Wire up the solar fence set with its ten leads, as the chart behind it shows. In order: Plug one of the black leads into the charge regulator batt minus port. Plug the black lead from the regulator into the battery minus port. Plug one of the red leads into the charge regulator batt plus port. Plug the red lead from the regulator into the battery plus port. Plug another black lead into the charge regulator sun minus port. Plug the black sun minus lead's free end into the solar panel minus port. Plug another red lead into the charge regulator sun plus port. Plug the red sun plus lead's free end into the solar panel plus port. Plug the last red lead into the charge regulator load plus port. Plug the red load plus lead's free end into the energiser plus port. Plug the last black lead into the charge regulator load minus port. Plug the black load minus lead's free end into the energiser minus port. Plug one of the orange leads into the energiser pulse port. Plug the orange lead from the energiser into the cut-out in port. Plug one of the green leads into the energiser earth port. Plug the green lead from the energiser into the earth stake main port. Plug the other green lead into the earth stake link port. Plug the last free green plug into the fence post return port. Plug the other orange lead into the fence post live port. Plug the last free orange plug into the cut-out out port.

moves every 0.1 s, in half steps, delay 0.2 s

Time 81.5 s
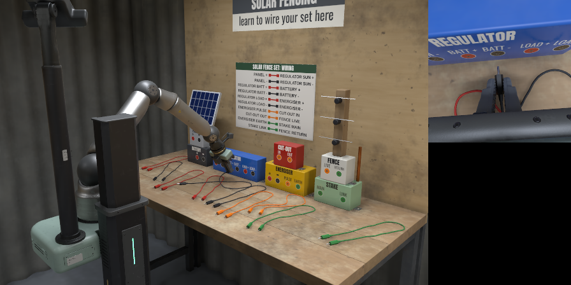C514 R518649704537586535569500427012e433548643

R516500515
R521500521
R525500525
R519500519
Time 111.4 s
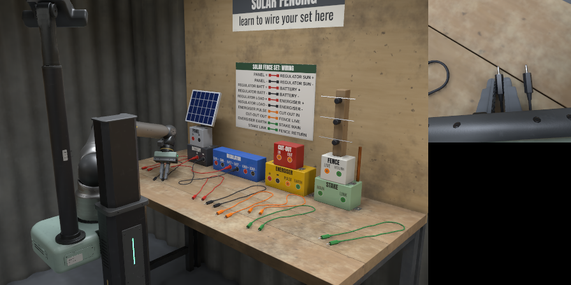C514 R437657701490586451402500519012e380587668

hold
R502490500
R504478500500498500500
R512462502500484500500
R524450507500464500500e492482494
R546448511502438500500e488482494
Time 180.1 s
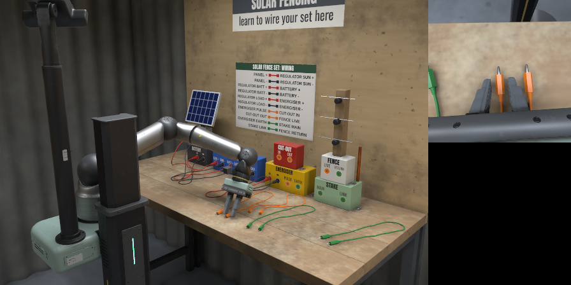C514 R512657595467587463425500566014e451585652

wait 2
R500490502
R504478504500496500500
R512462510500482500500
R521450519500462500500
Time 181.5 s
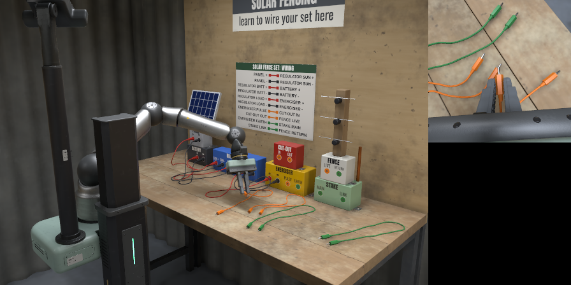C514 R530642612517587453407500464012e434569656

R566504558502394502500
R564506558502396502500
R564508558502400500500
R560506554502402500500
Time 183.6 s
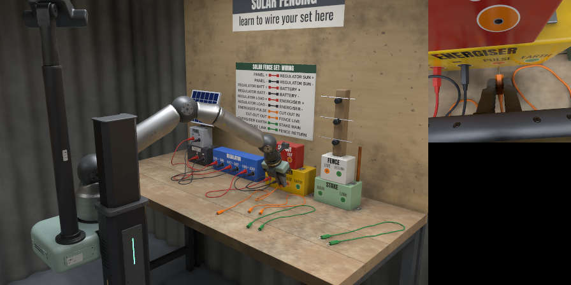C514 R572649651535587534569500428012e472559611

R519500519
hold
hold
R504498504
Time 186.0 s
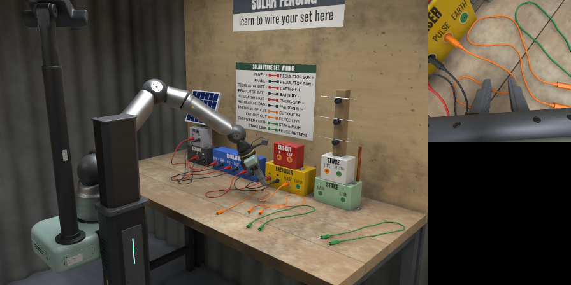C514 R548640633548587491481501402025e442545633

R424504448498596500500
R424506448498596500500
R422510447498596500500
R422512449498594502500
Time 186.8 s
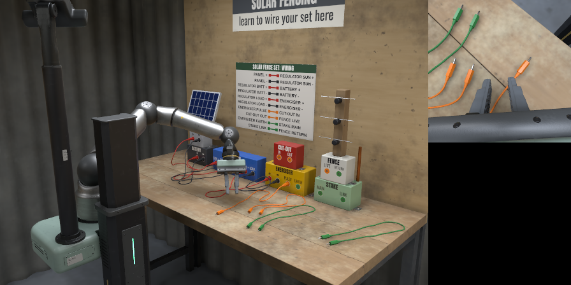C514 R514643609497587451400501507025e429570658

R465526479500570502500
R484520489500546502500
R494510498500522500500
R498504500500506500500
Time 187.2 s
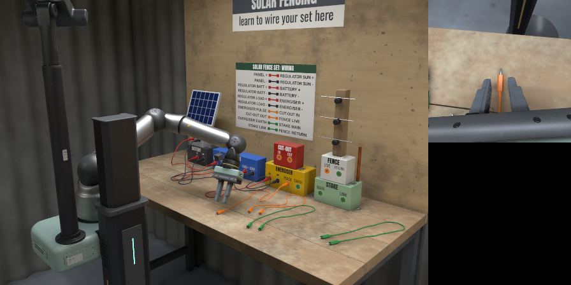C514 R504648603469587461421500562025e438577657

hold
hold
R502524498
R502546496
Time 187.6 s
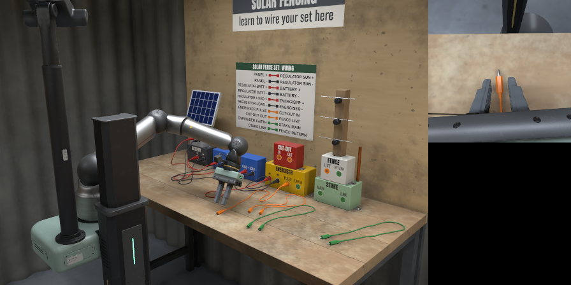C514 R503649603467587463425500566025e440578656

R502542498
R500526500
hold
R500504500
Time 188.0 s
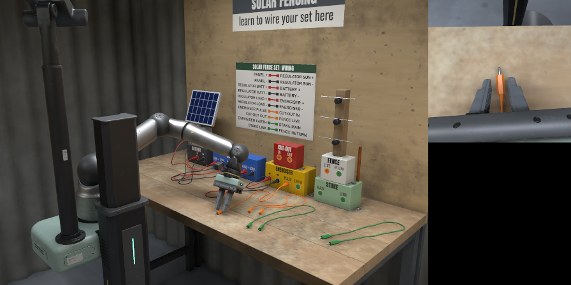C514 R504656602467587462425500566025e442582656

hold
hold
R500500500500502500475
hold
R500500500500500500500
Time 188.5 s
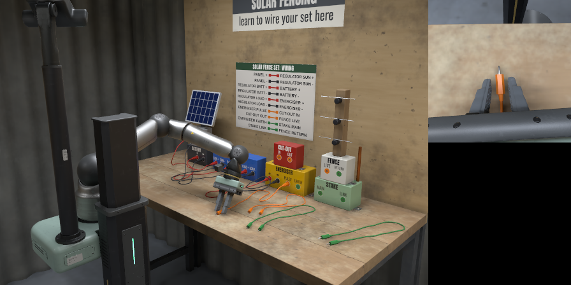C514 R504657602467587463425500566025e442583657

hold
hold
hold
R500490500
R502476502500496500500
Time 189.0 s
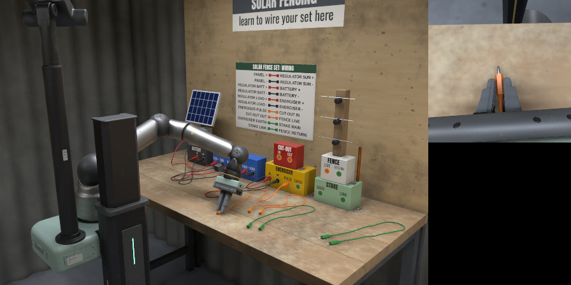C514 R504657602467587463425500567012e442583657

R510458510500482500500e482484505
R519442521500462500500
R533434531500434500500
R545434541500410500500
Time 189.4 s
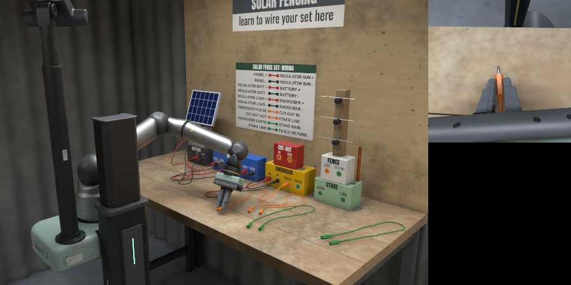C514 R505652603469587461421500562012e440580657

R552438550498398500500
R558442554500396500500e440442498
R560448556500396500500
R560454558500396500500
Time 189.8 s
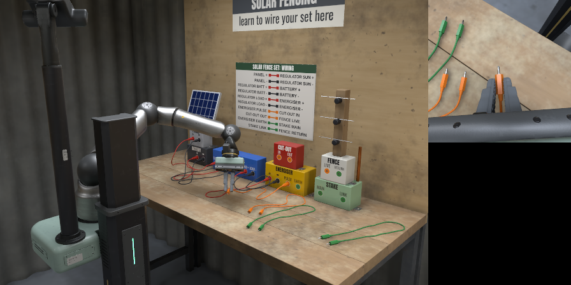C514 R514638612498587450400500504012e428569658

R562458558500396500500
R564460560502396500500
R564464560502396500500
R566470562502396500500
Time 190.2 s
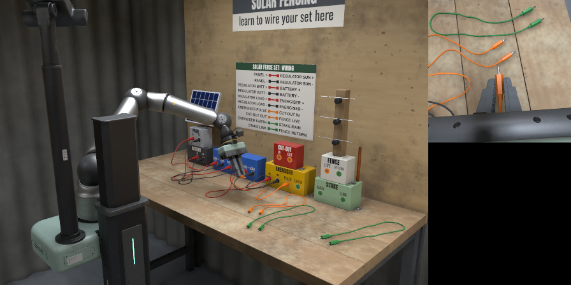C514 R529626626537587467435499424012e421547648

R568474564502396500500
R568476564502394500500
R570482564502396500500e595488403
R568492564502406500500e600522429
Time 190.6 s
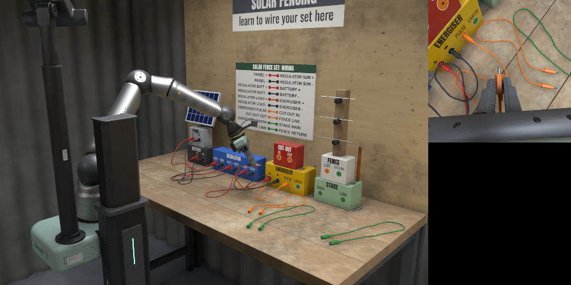C514 R542621639549587499499499400012e430535631

R562506560502430500500
R553516546502458502500
R535520533502480502500
R519518519
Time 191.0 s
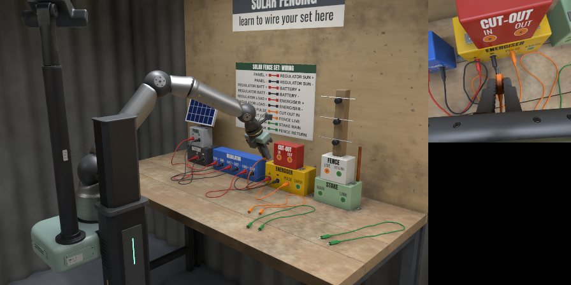C514 R556618653539587530562499422012e450537616

R508508508
hold
hold
hold
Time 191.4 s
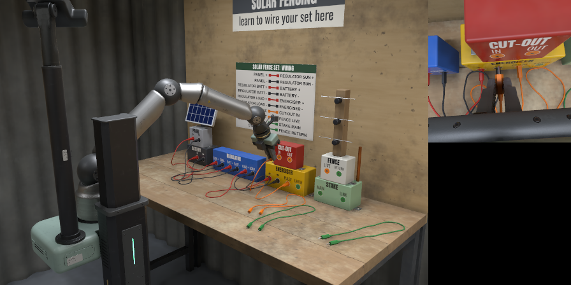C514 R562621658536587534569500428012e457544616

R506500506
R514500514
R517500517
R517500517
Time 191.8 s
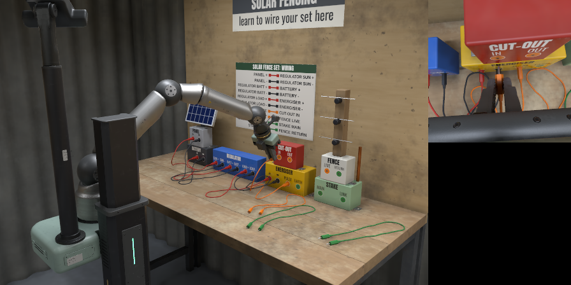C514 R563621659536587534569500427012e457544616

R521500519
R525500523
R517500517
R512500510
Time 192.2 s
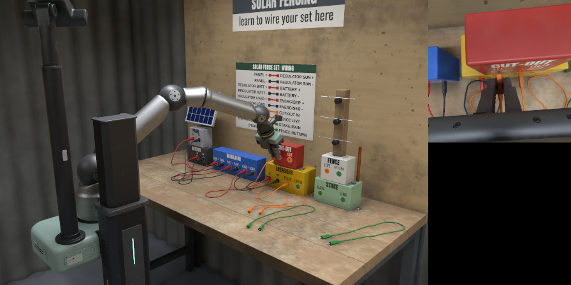C514 R566621662535587534569500428012e461549618

hold
hold
R504500504
R498500500
R496500498
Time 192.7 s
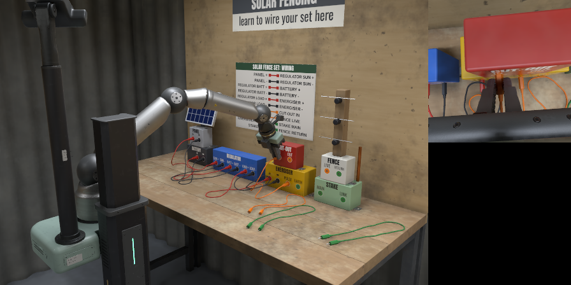C514 R567621663534588533569501427012e462552619

hold
hold
R498498500500500500513
R500498500
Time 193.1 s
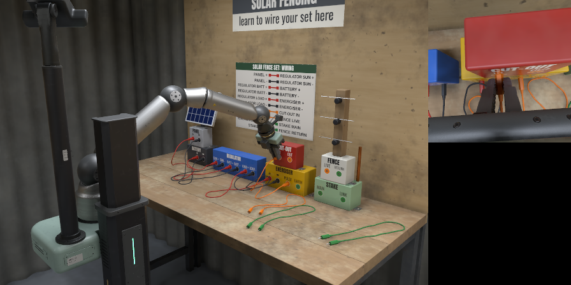C514 R567622663536587534569500427012e461550619

R500496500
R498496498
R492488494
R482482485
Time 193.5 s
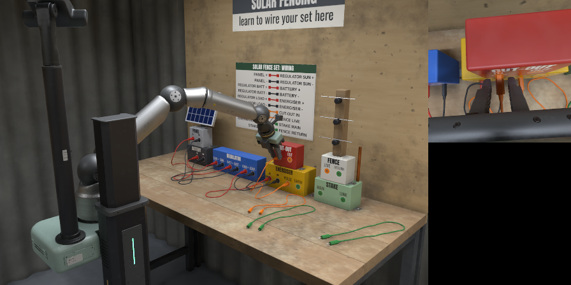C514 R567621663536587534569500427025e461550619

R459474473500508500500
R435472464500520500500
R413482463498544500500
R399500463498566502500
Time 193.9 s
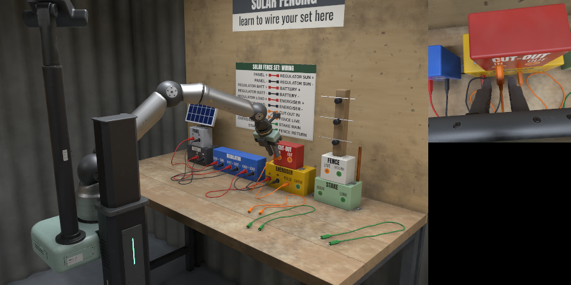C514 R562617660537587533567500426025e456543617

R397510469500576502500
R401516471500580500500
R403520475498582500500e383522594
R395524477498588500500e382548608
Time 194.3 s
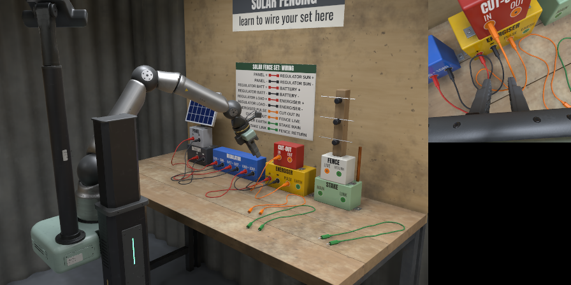C514 R541616652547587515529500404025e432531623

R389526478498594500500e387570606
R385528478498596500500e399586597
R383532480498598500500
R383536482498600500500
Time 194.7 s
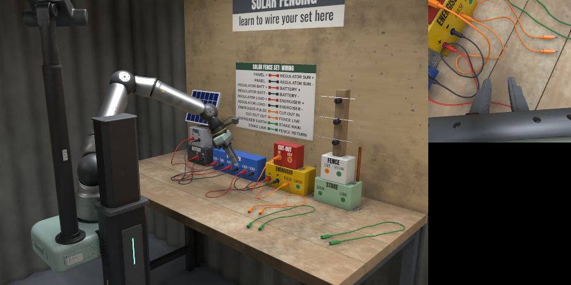C514 R518621646546587483464500407025e407539644

R383540482498600500500
R384544484498598500500
R388548486498598500500
R402548487498598502500
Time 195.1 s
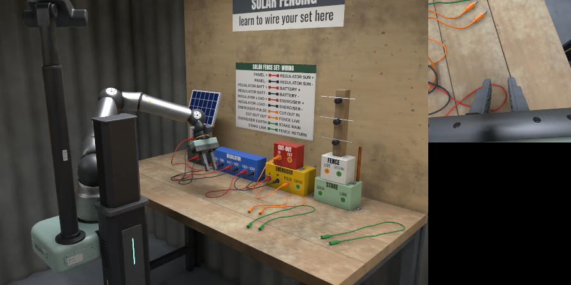C514 R489630641518587454407501464025e390560660

R422544492498590502500
R452536496500570502500
R476526499500544502500e522528513
R492514500500520502500e512518508
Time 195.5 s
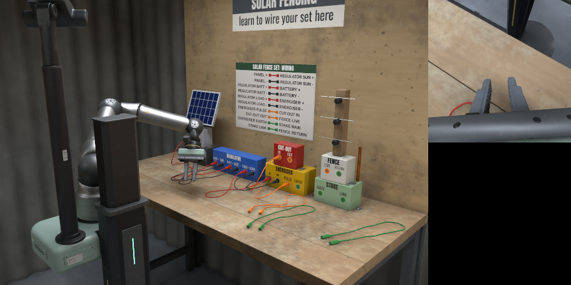C514 R471639638488587452403501525025e390568664

hold
hold
R500500500500500500500
B496500500
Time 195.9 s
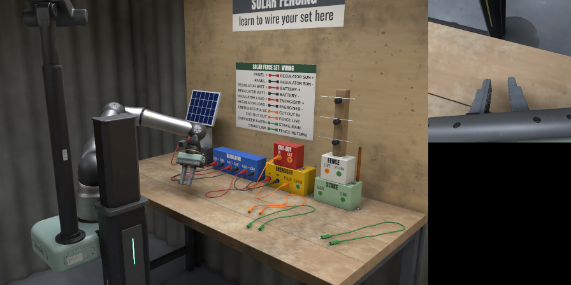C514 R468642638478587455410500545025e393571665

B488500500
B477500500
B467500500
B457500500
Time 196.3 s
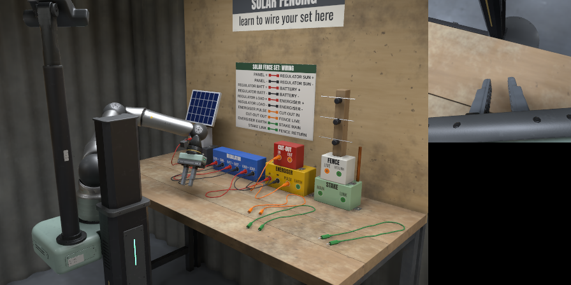C514 R472642635478587455410500545025e397571662

B450499500
B443499500
B439500500
B436500500
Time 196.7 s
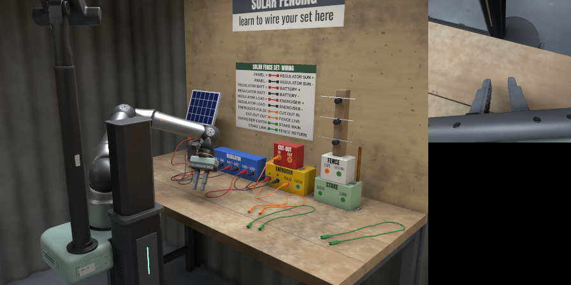C514 R487643619478587455410500545025e412571646

B435500500
B435500500
B438500500
B442500500
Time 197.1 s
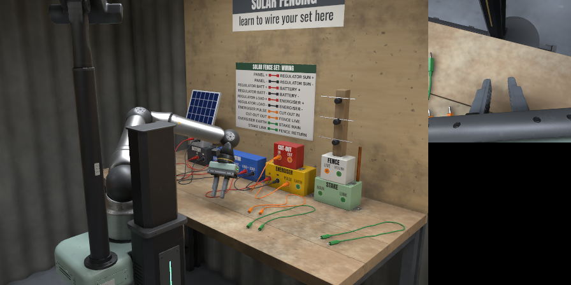C514 R504642600478587455410500545025e426571630

R500500500 B447500500
B455500500
B464499500
B473499500
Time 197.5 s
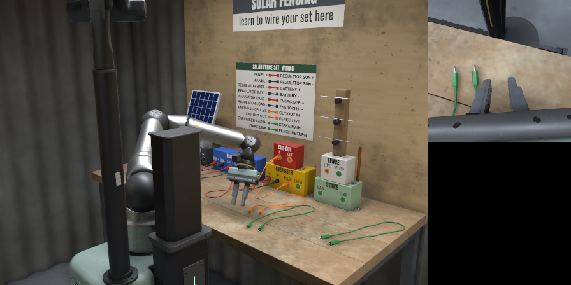C514 R521642582478587455410500545025e444571611

B483501500
hold
hold
hold
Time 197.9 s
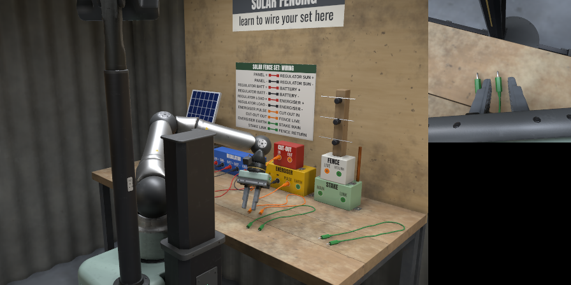C514 R528642574478587455411500545025e453571602

hold
hold
R504526496
R506552490
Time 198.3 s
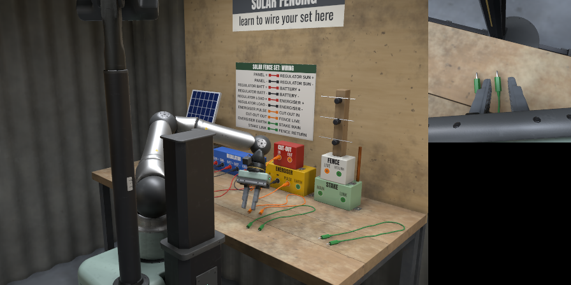C514 R528642575478587455410500545025e453571602

R504562492
R502556498
R502540500
R500522500
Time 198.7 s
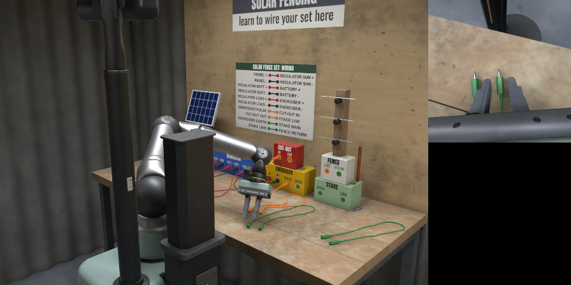C514 R529653573478586455411500545025e455576603

R500508500
R500502502
hold
hold
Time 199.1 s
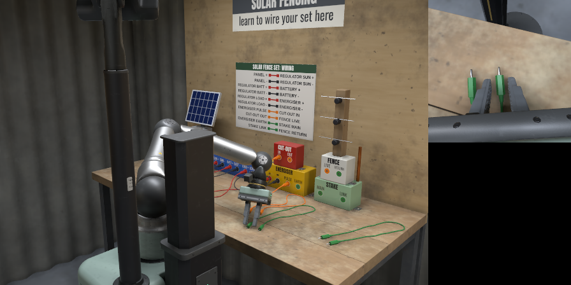C514 R529657573478587455411500545025e456579604

R500500500
hold
R500500500500498500475
hold
R500500500500500500500
hold
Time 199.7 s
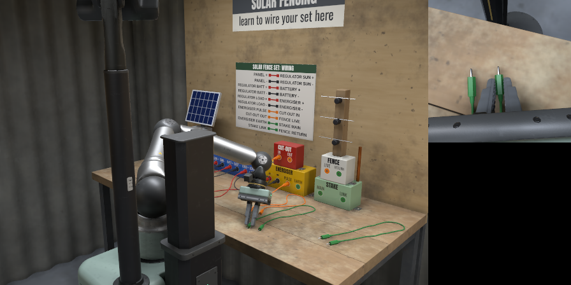C514 R529657573478587455410500544012e456579604

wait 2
R500492500
R502480502500498500500
R508462512500484500500
R517450523500466500500e474478493
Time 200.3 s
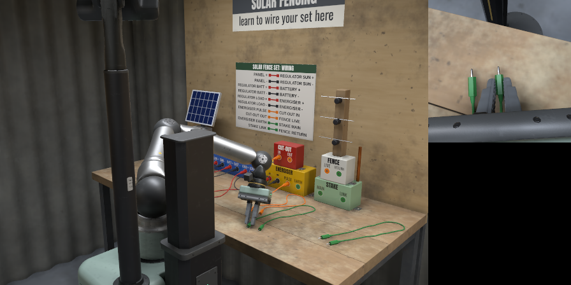C514 R529656573478587455410500544012e456578604

R529450539500440500500e462476491
R538456557500416500500e456470487
R544466565500408500500e456472487
R548478570500406500500
